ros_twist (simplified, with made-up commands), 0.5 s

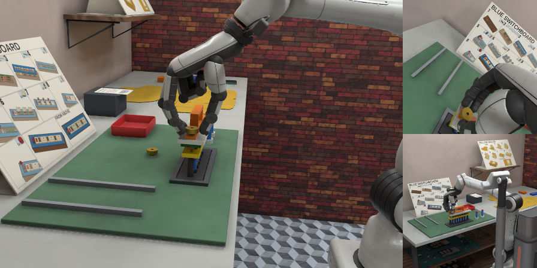R 541 102 132, -1 1 -100, 100 1 -1, 24, tips 22 44 176, 34 89 177, 9 90 177, -14 60 80, -31 59 72. Base. Camera 439 895 368, 10 -95 -30, -99 -12 4

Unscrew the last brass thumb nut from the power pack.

twist: {linear: {x: 0.002, y: 0.000, z: -0.001}, angular: {x: 0.00, y: -0.01, z: -1.22}}
gripper: {position: 0.028}
thumb: {thumb_x: 0.000, thumb_y: -0.004, thumb_z: 0.002}
index: {index_x: 0.000, index_y: 0.004, index_z: 0.002}
middle: {middle_x: 0.000, middle_y: 0.002, middle_z: 0.000}
ring: {ring_x: 0.000, ring_y: -0.004, ring_z: 0.018}
little: {little_x: 0.000, little_y: -0.007, little_z: 0.021}
cmd_vel: {linear: {x: 0.000, y: 0.000}, angular: {z: 0.000}}
